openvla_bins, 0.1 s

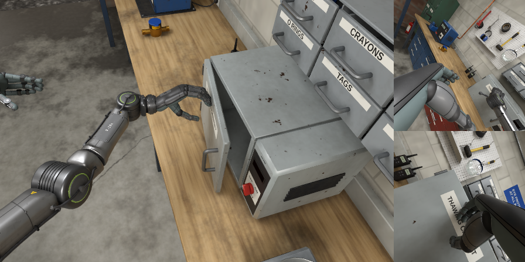R 12 -75 1013, 79 47 38, 55 -82 -13, 48, tips 18 23 148, 25 88 149, 5 89 149, -15 89 145, -33 92 130. L -544 -120 924, 94 32 9, -16 68 -72, 114, tips 18 13 147, 25 -124 148, 5 -124 149, -15 -125 145, -33 -123 122. Camera 1867, 3 -62 -78

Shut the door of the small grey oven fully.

134 128 128 134 127 123 108 128 128 128 128 128 128 128 128 128 128 128 128 128 128 128 128 128 128 128 128 128 255 128 128 128 128 128 128 128 128 128 128 128 128 128 128 128
